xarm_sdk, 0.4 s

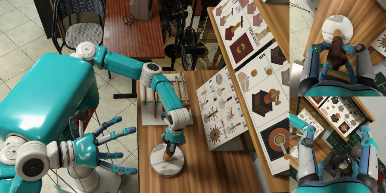R 422 -203 1489, 78 58 -24, 58 -81 -8, 126, tips 0 -73 123, 72 0 123, 0 72 123, -72 0 123. L 531 69 1051, -1 0 -100, -11 99 0, 38, tips 0 24 123, 27 0 123, 0 -27 123, -24 0 122. Base. Camera 543 -461 2054, -17 59 -79, 95 31 2
right.set_servo_cartesian([421.8, -203.4, 1489.2, -161.8, -75.6, 17.7])
right.set_gripper_position(850)
right.move_thumb(0.0, -72.6, 123.2)
right.move_index(72.4, 0.0, 123.3)
right.move_middle(0.0, 72.4, 123.3)
right.move_ring(-72.4, 0.0, 123.3)
left.set_servo_cartesian([531.1, 69.1, 1050.7, -180.0, -0.3, -173.6])
left.set_gripper_position(254)
left.move_thumb(0.0, 24.5, 122.6)
left.move_index(27.2, 0.0, 122.6)
left.move_middle(0.0, -26.6, 122.6)
left.move_ring(-24.1, 0.0, 122.3)
base.move(0.0, 0.0, 0.0)

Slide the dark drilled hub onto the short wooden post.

right.set_servo_cartesian([421.6, -203.4, 1489.2, -161.9, -75.6, 17.8])
left.set_servo_cartesian([527.7, 72.7, 1042.0, -179.7, -0.8, -173.7])
left.set_gripper_position(155)
left.move_thumb(1.0, 9.3, 116.4)
left.move_index(1.2, -2.0, 110.6)
left.move_middle(4.0, -1.1, 110.6)
left.move_ring(-4.1, -2.0, 112.8)
base.move(0.1, 0.0, 0.0)
